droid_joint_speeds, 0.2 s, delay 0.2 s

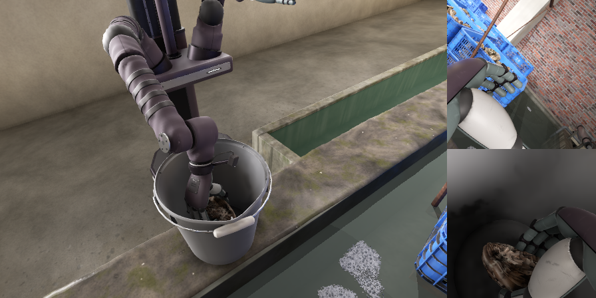R joints 12 73 5 46 134 -47 -97, 779 -226 99, 2 36 -93, 42 -85 -32, 51, tips 15 7 140, 21 71 141, 4 74 141, -13 76 136, -28 74 121. L joints -23 -11 0 147 30 -48 43, 529 146 573, 78 -62 -8, -62 -78 -9, 114, tips 15 24 137, 21 -109 141, 4 -109 141, -13 -110 136, -28 -111 118. Torso joints 499. Camera 1179 -396 685, -69 35 -64, 52 85 -9

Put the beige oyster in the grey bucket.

[0.03, 0.16, -0.03, -0.14, 0.07, 0.06, -0.06, 0.69, 0.000, 0.000, 0.000, 0.000, 0.000, 0.000, 0.002, -0.004, -0.006, 0.000, 0.000, 0.000, 0.000, 0.000, 0.000, 0.00, -0.03, 0.01, -0.02, 0.03, 0.04, -0.04, 0.00, 0.000, 0.000, 0.000, 0.000, 0.000, 0.000, 0.000, 0.000, 0.000, 0.000, 0.000, 0.000, 0.000, 0.000, 0.000, -0.010]
